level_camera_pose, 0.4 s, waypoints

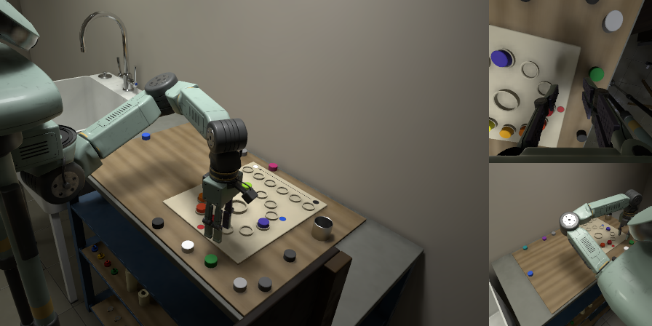R -5 603 709, 0 100 0, -55 0 -84, 42. Base. Camera 678, 5 51 86, 100 -9 0
R499651427500600500445500416042 B500500500

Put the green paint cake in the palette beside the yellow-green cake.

R495654414500600500443500418042
